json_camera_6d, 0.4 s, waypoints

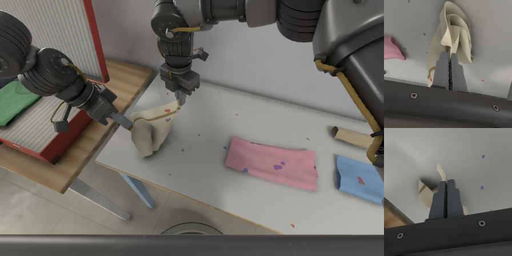R -36 -89 604, -1 57 82, 79 51 -35, 2. L -186 -16 525, 45 44 78, -61 -48 63, 2. Base. Head 0 55. Camera 568, 0 -57 -82
{"right": {"position": [-0.036, -0.089, 0.604], "rotation": [0.618, -0.641, 0.455, 0.786, 0.512, -0.346], "gripper": 0.002}, "left": {"position": [-0.186, -0.016, 0.525], "rotation": [-0.648, 0.760, -0.052, -0.612, -0.480, 0.629], "gripper": 0.002}, "base": [0.000, 0.000, 0.000], "head": [0.001, 0.961]}

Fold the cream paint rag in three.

{"right": {"position": [-0.015, -0.126, 0.555], "rotation": [0.805, -0.475, 0.354, 0.592, 0.672, -0.444], "gripper": 0.003}, "left": {"position": [-0.183, -0.068, 0.496], "rotation": [-0.789, 0.614, -0.007, -0.496, -0.630, 0.598], "gripper": 0.003}, "base": [0.000, 0.000, 0.000], "head": [0.002, 0.961]}
